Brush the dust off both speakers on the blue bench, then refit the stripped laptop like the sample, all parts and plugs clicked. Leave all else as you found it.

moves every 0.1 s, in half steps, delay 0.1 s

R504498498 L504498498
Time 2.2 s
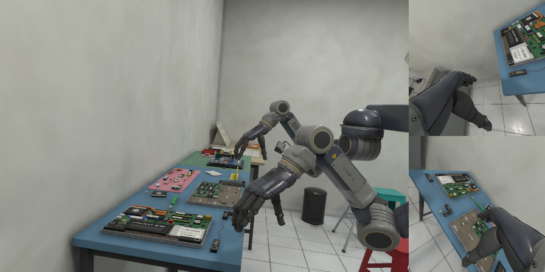C506 R552554530500600500403500476096t515488623i521606624m504606625r487607622l472604602e626560547 L537571409500600500597500524096t515512623i521394624m504394625r487393622l472396602e616574420

R504492498 L504494498
R502480499e500482500 L502480499e500482500
R502464499e500466500 L501464497e500464500
R504452498e498456501 L503452496e498454501
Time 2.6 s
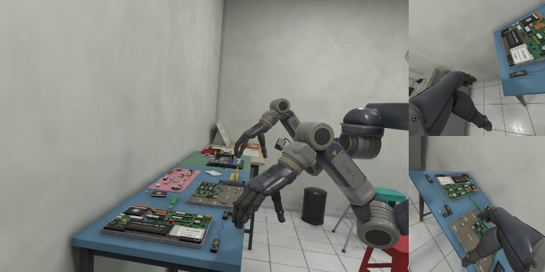C506 R552549530500600500403500476096t515488623i521606624m504606625r487607622l472604602e626556547 L536567409500600500597500524096t515512623i521394624m504394625r487393622l472396602e615570420

R504450498e496454502 L504450498e496454502
R503452496e496456502 L502452499e496456502
R502458499e498460501 L502460499e500460500
R502466499e503466496 L504468498e504466498
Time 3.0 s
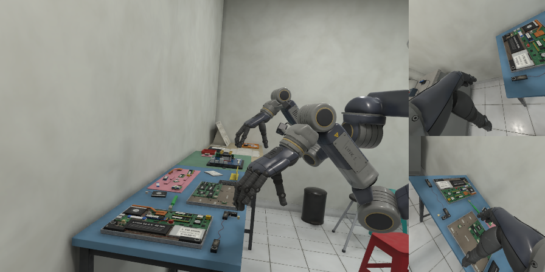C506 R552540530500600500403500476096t515488623i521606624m504606625r487607622l472604602e625548548 L536558409500600500597500524096t515512623i521394624m504394625r487393622l472396602e615563421

R504482498e504480496 L504482498e507478496
hold
hold
hold
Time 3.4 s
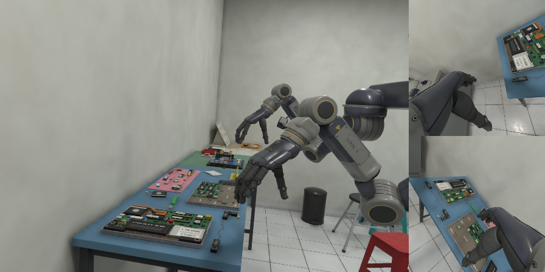C506 R552537530500600500403500476096t515488623i521606624m504606625r487607622l472604602e626543547 L537555409500600500597500524096t515512623i521394624m504394625r487393622l472396602e616558420

hold
hold
B504501496
B513502486
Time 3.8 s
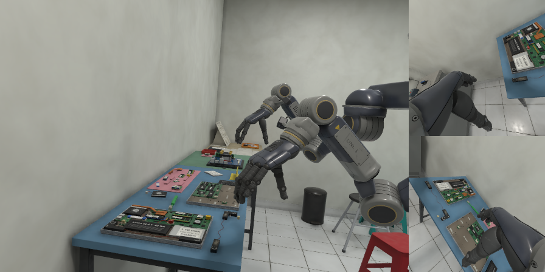C506 R552537530500600500403500476096t515488623i521606624m504606625r487607622l472604602e626543547 L537554409500600500597500524096t515512623i521394624m504394625r487393622l472396602e616558420

B524503473
R494500496 B535503462
B544504453
B550505445
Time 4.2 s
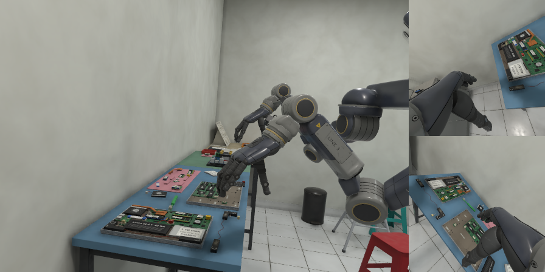C506 R551537536500600500401500485096t515488623i521606624m504606625r487607622l472604602e625543546 L524554417500600500599500515096t515512623i521394624m504394625r487393622l472396602e606558420

B553505440
B555504439
B554504441
B550504445
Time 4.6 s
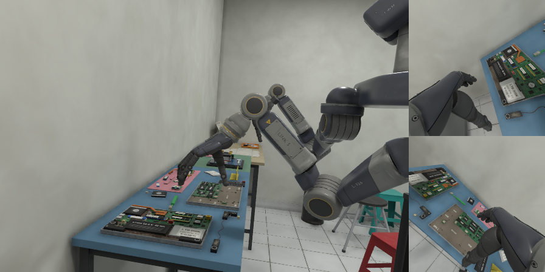C506 R547537549500600500400500506096t515488623i521606624m504606625r487607622l472604602e623543544 L497555438500600500600500494096t515512623i521394624m504394625r487393622l472396602e576558426

B543504452
L505496497 B535504460
B526503471
B515502483
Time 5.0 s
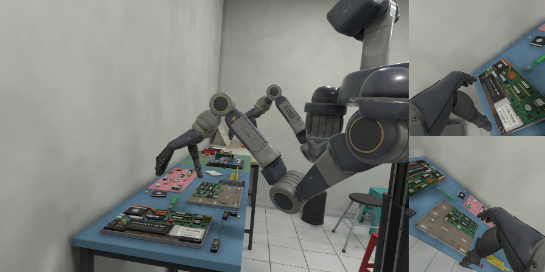C506 R547537558500600500402500518096t515488623i521606624m504606625r487607622l472604602e622543543 L483555454500600500598500482096t515512623i521394624m504394625r487393622l472396602e561558432

hold
hold
hold
hold
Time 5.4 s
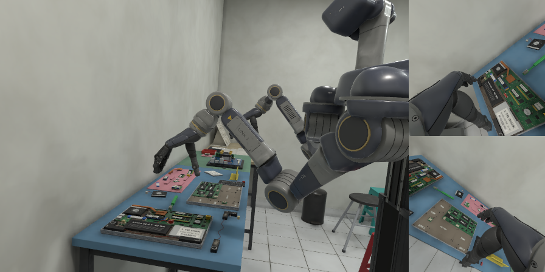C506 R548537558500600500402500519096t515488623i521606624m504606625r487607622l472604602e622543543 L483554455500600500598500481096t515512623i521394624m504394625r487393622l472396602e560558432

hold
hold
hold
hold
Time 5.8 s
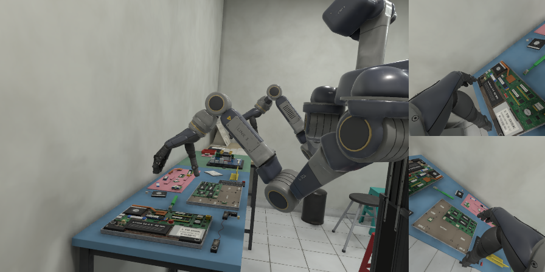C506 R547537558500600500402500519096t515488623i521606624m504606625r487607622l472604602e622543543 L483555455500600500598500481096t515512623i521394624m504394625r487393622l472396602e559558432

hold
hold
hold
Ri501500500r500495501
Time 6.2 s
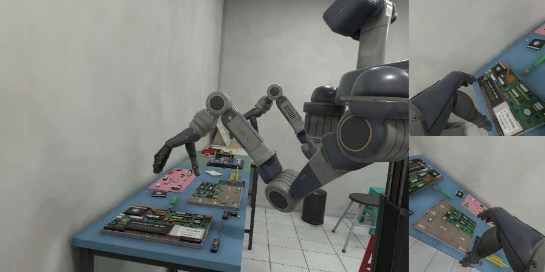C506 R548537558500600500402500519096t515488623i521606624m504606625r487607622l472604602e622543543 L483554455500600500598500481096t515512623i521394624m504394625r487393622l472396602e559558432

Rm501500500r500472499l501485506
Ri502500500m502500500r501440477l505454502
Rr502442452l507437477
Rr505467448l506453454
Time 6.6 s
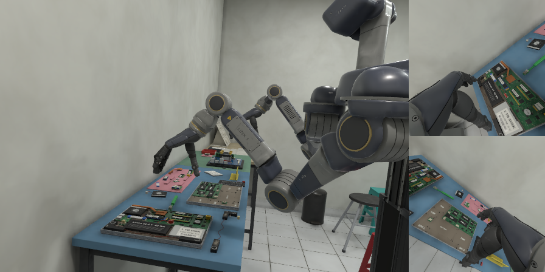C506 R548537558500600500402500519096t515488623i523605624m505606625r485558611l473571608e622543543 L483554455500600500598500481096t515512623i521394624m504394625r487393622l472396602e559558432

Rr502492471l504482458
hold
Rr500500498l501500496
R490506494t500506501i500490501m500493500r500501496l501500497
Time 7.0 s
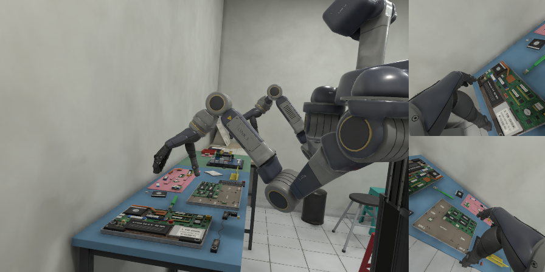C506 R548537558500600500402500519096t515488623i523606624m506606625r490540570l478539562e622543543 L483554455500600500598500481096t515512623i521394624m504394625r487393622l472396602e559558432

R462528483500498500500t500512501i500485501m500488500
R434548471500496500500t500512501i501487500m500488500r500500498l500501498
R415560465500496500500t500513500i501489500m500488500
R407566462503496501500t500512500i500488500m500488500
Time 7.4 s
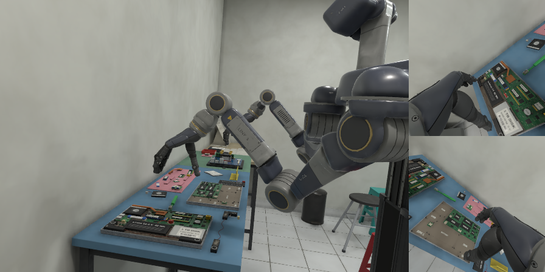C506 R535547553500600499401501517074t515501624i524589625m506592625r490540566l479539560e615549543 L483554455500600500598500481096t515512623i521394624m504394625r487393622l472396602e559558432

R406568460503496501500t500513500i500487500m501488500e453528495
R409568461501494502500t500513500i500488500m501488500e453522495
R407568462501494502500t500511500i500488500m500488500
R407568462501496502500t500510500i500495500m500488500
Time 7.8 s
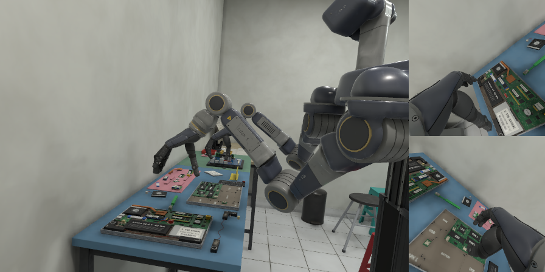C506 R516560546500600500401500513046t515515624i524575625m507579625r490540566l479539560e607553542 L483554455500600500598500481096t515512623i521394624m504394625r487393622l472396602e559558432

R407568462501496502500t500509500i500495500m500495500
R404568461501496502500t500503500i500497500m500495500
R404568461501496502500t500503500m500497500e436506490
R408568464501496502500t501507498i499496499m500495498r500500499
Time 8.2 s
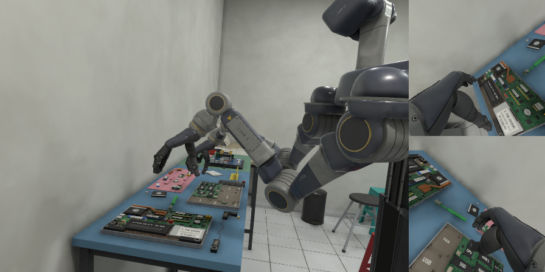C506 R495576537501600500400501510030t515524624i524568625m506570625r490540566l479539560e593557539 L483554455500600500598500481096t515512623i521394624m504394625r487393622l472396602e559558432

R414566467501496502500t500501500i500499500m500498500r499500500
R429560471501496502500t500507498i500496499m500496499r500500499l500500499
R457540481t499498501i500501501m500501501r500500501l501500500
R480520492r501500500l501500500
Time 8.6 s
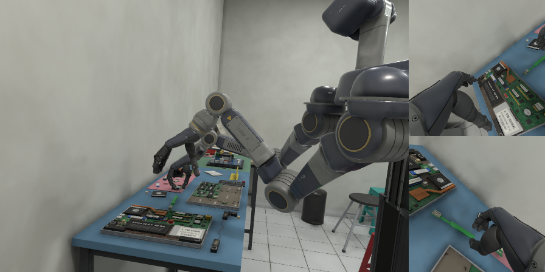C506 R478590530501600500400501506021t515529623i524565625m506565625r490540566l479539559e580558535 L483554455500600500598500481096t515512623i521394624m504394625r487393622l472396602e560558432

R495506498t500497501l500500501
Ri500501500
Rr499500500
hold
hold
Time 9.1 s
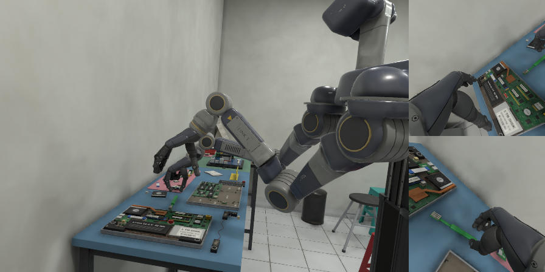C506 R476592530500600500400500507026t515527624i523567626m506567625r490540566l479539560e578559534 L483554455500600500598500481096t515512623i521394624m504394625r487393622l472396602e560558432

hold
hold
R503496496
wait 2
R502516499502500499500
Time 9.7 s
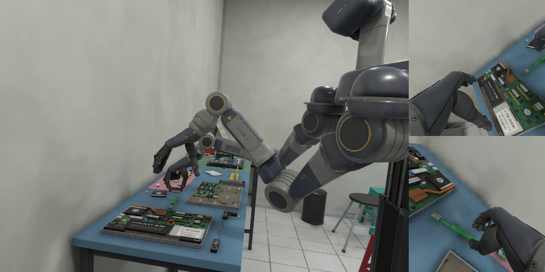C506 R476591530500600500400500507026t515527624i523568626m506567625r490540566l479539560e578559534 L483554455500600500598500481096t515512623i521394624m504394625r487393622l472396602e560558432

R502534499
R501538497
R502532499
R502520499
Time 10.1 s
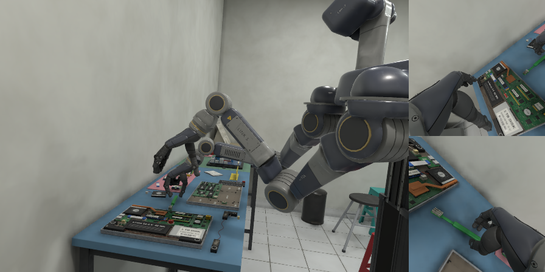C506 R476598530500600501400500507026t515527624i523568626m506567625r490540566l479539560e579561532 L483554455500600500598500481096t515512623i521394624m504394625r487393622l472396602e560558432

R503508496e501498502
hold
R502498499
hold
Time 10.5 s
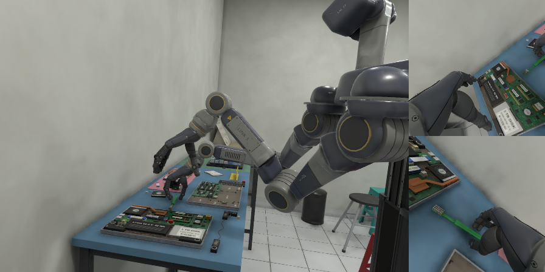C506 R476600530500600501400500507026t515527624i523568626m506567625r490540566l479539560e579561532 L483554455500600500598500481096t515512623i521394624m504394625r487393622l472396602e560558432

hold
Rt500504500i500495500m500496500
Ri500494500m500495500
Rt500504500i500494500m500495500
Rt500504500i500494500m500495500
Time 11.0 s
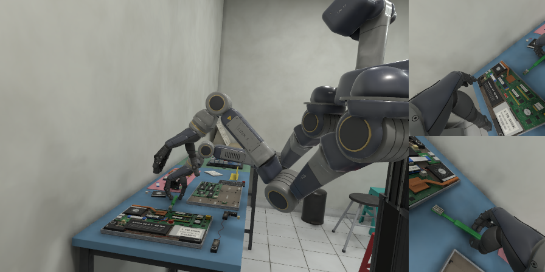C506 R476600530500600501400500507017t515530624i523562626m506563625r490540566l479539560e579561532 L483554455500600500598500481096t515512623i521394624m504394625r487393622l472396602e560558432

Rt500504500i500494500m500495500
Rt500504500i500493500m500495500
Rt500499500i500498499m500495500
Rt500503499i500496498m500499499
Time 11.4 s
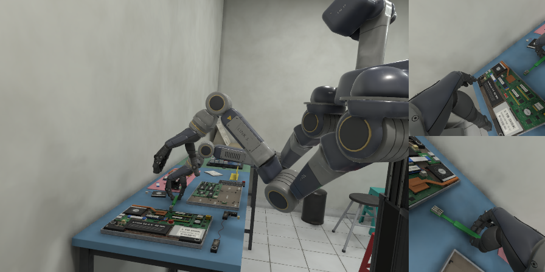C506 R476600530500600501400500507011t515532625i524558627m507558626r490540566l479539560e579561532 L483554455500600500598500481096t515512623i521394624m504394625r487393622l472396602e560558432

Rt501510497i499495498m500497498r500500498l500500498
Rt501516495i499493498m499496497r500500497l501500497
R501496497t502516495i498492498m499494497
R501482497r500500497l501501497
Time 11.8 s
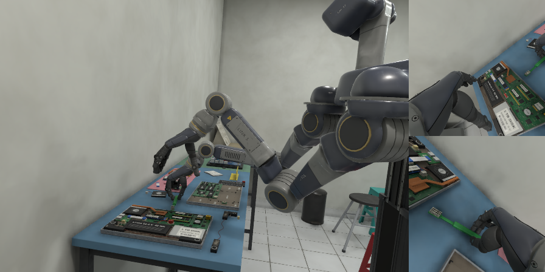C506 R476600530500600501400500507009t515533624i524557626m506558625r490540564l479539558e579561532 L483554455500600500598500481096t515512623i521394624m504394625r487393622l472396602e560558432

R501468497i498492497r500500497
R501460497l501500498
R502458499r500500497l500500498
R502472499
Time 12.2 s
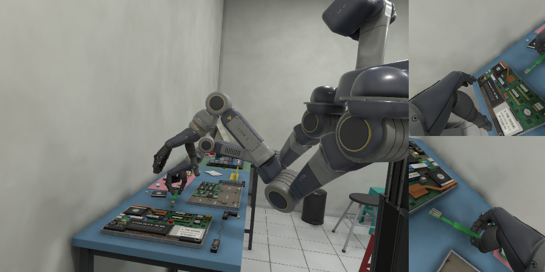C506 R476594530500600501400500507009t515533624i524557626m506558625r490540561l479540555e579560533 L483554455500600500598500481096t515512623i521394624m504394625r487393622l472396602e560558432

R503486496r500501497l500500498
hold
Rr500501498l500501498
hold
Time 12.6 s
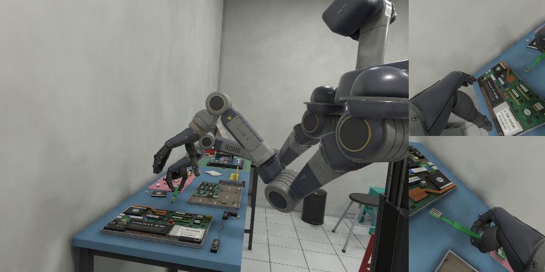C506 R476591530500600501400500507009t515533624i524557626m506558625r490541557l478540552e578558534 L483554455500600500598500481096t515512623i521394624m504394625r487393622l472396602e560558432

hold
Rr500501499l500501499
Li501500500r500508501l500501501
Li502500500m501500500r500538496l502520507
Rr500502499 Li502500500m502500500r502563471l505552498
Lr502553450l507562471
Lr502526452l505541452
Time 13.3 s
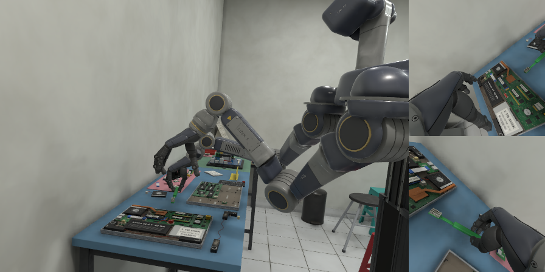C506 R476591530500600501400500507009t515533624i524557626m506558625r490542556l478542551e578558534 L483554455500600500598500481096t515512623i523395624m505394625r487434616l474420609e560558432

Lr501505473l502513464
Ll500500483
hold
R505482484492500502500 L504482489513500498500t500492501i501511501m500508500r500500498l501500496
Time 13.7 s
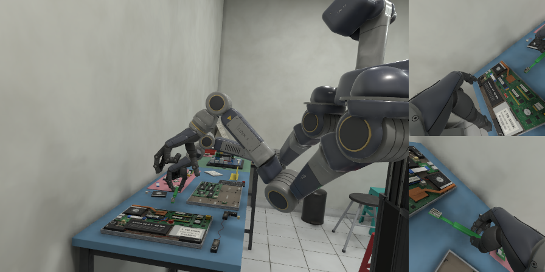C506 R476591530500600501400500507009t515533624i524557626m506558625r490543556l478542551e578558534 L483554455500600500598500481096t515512623i523394624m506394625r490460568l478461563e560558432

R511452461478502505500 L507454474530500494500t500488501i501515501m500512500
R518428437465504506500e505500502 L511438461546500490500t500488501i500513500m500512500
R521420422457506508500e508504498 L514438453557500489500t500488500i500511500m500512500
R526428413451506509500e512518487 L515450450561500487500t500487500i500512500m500512500
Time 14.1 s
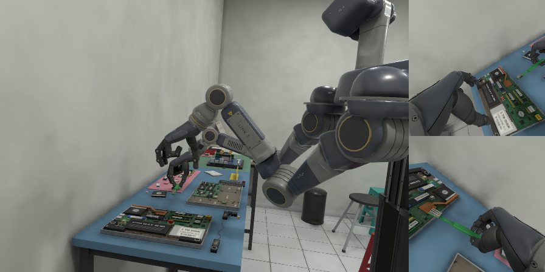C506 R478583522497599486400498508009t515533624i524557626m506558625r490543556l478542551e579559534 L484546452504598520598500481079t515501624i524409625m506405625r490460566l479461560e558554434

R526446406445506510500 L514466453563500486500t500487500i500513500m500512500
R527460399441506507500 L513478455563500486500t500488500i500512500m500512500
R529468393438504507500 L512482453561500487500t500489500i500512500m500512500e486474512
R526474402444504508500 L512484458555500488500t500490500i500505500m500512500e486470512
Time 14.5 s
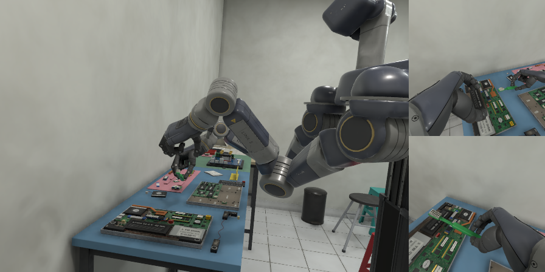C506 R484569500490585448401497514009t515533624i524557626m506558625r490543556l478542551e583566528 L488537443512577563598500481050t515486624i524424625m506420625r490460566l479461559e555549437

R520480420454504507500 L512488467542500490500t500492500i500505500m500505500
R519486435462502506500 L509490473534500492500t500497500i500502500m500504500
R518488437464502505500 L506492477535500494500t500501500i500501500m500501500e486540471
R520484420455502505500 L511490472543500492500t500494499i499504499m500505499e489572452
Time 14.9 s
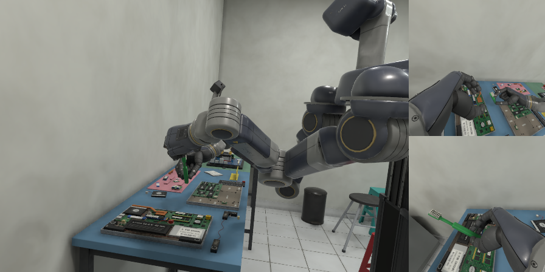C506 R489564479484557419402498518009t515533624i524557626m506558625r490543556l478542551e590579512 L490533437516546587598500482030t515476624i524431625m506430625r490460566l479461559e551548436

R525478398445502506500 L515490463552500487500t500499500i500501500m500501500e499556462
R527476390440502506500 L515488468553500489500t500493499i500503499m500503499e514536479
R527478394443500507500 L516490483545502491500t500501500i500498500m500499500e525530487
R520484420457500504500 L517494507530502494500e538530492
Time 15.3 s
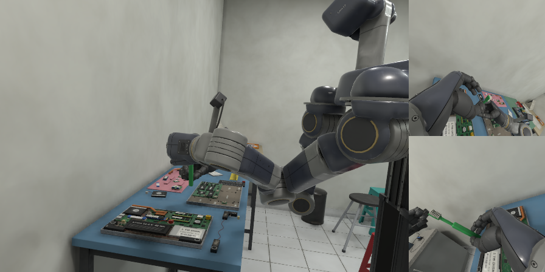C506 R494558457481519404402503520009t515533624i524557626m506558625r490543556l478542551e599587488 L493529431518511598598500482024t515472624i524434625m506433625r490460566l479461559e554557430

R513490451472500503500 L513496525514500497500i500498501e545530491
R508496476486500503500 L507498528e536524491
R503500492496500500500 L505498520502500499500e522518491
L505500509e512516489
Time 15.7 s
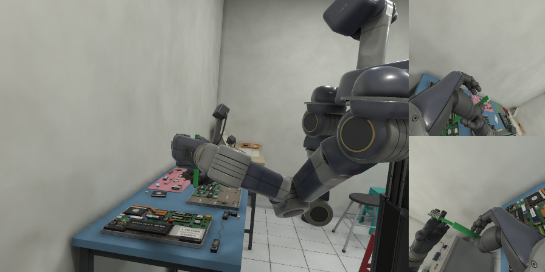C506 R497555448481500402402505519009t515533624i524557626m506558625r490543556l478542551e603587480 L495528435519500598598500481028t515475624i524432626m506432625r490460566l479461559e561563428

L504500503e507514487
Le503508492
L502498499
hold
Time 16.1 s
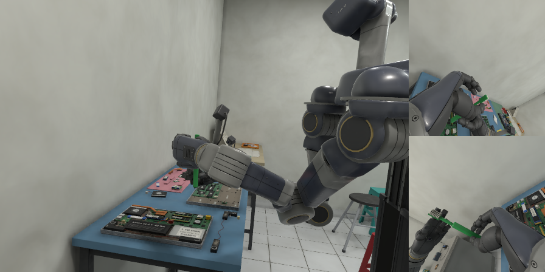C506 R497555448481500402402505519009t515533624i524557626m506558625r490543556l478542551e603587480 L495529436519500598598500481028t515475624i524432626m506432625r490460566l479461559e562565427

hold
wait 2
R504500498 L504498498
L505498497
R502500499
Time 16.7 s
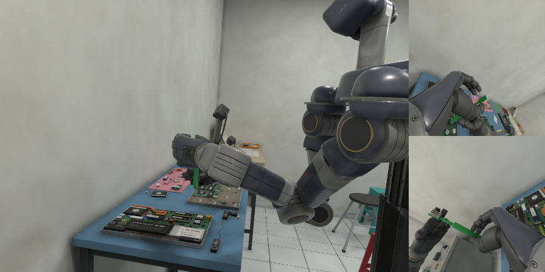C506 R497555448481500402402505519009t515533624i524557626m506558625r490543556l478542551e603587480 L495528436519500598598500481028t515475624i524432626m506432625r490460566l479461559e562565427

R502500499
hold
hold
L502502508506500499500
L502504517512498496500
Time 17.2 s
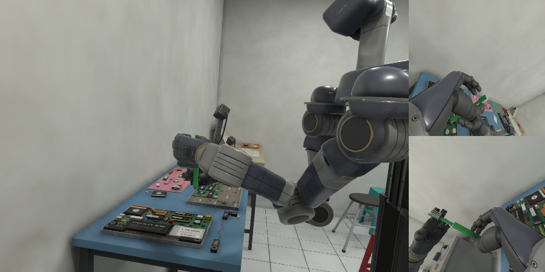C506 R497556448481500402402505519009t515533624i524557626m506558625r490543556l478542551e603587480 L495528437519498598598500481028t515475624i524432626m506432625r490460566l479461559e564565427

L505502520508498498500
L506500517
L504498512502500499500
L502498508
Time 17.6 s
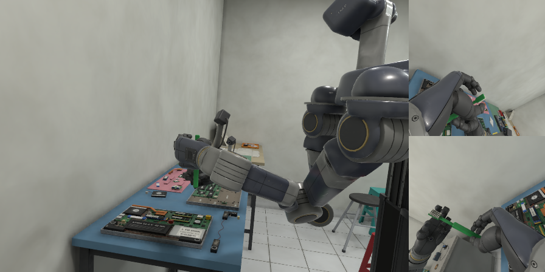C506 R497555448481500402402505519009t515533624i524557626m506558625r490543556l478542551e603587480 L496529440518494598598500482028t515475624i524432626m506432625r490460566l479461559e568564429

hold
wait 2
Lt500496501i500506500m500504501
hold
Lt500495500i500506500m500505500
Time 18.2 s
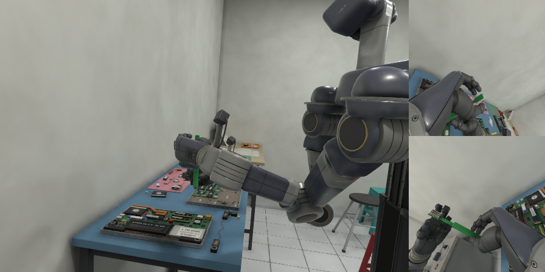C506 R497555448481500402402505519009t515533624i524557626m506558625r490543556l478542551e603587480 L496529441518493598598499482026t515474624i524433626m506433625r490460566l479461559e569564429

Lt500494500i500506500m500506500
Lt500494500i500506500m500506500
L504500498t500495500i500506500m500505500
Lt500499499i500503499m500506499
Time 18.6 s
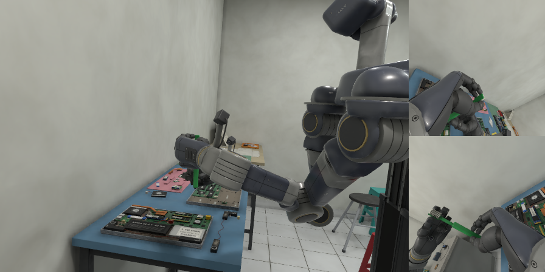C506 R497555448481500402402505519009t515533624i524557626m506558625r490543556l478542551e603587480 L496529441518494598598499482012t515468625i524441626m506440626r490460566l479461559e569564429

Lt500497499i500503499m500501499
Lt501485495i499507497m500505497r500499499
Lt503473490i498512496m500509495r500500497l500500498
Lt504467485i496516493m499514493l501500497
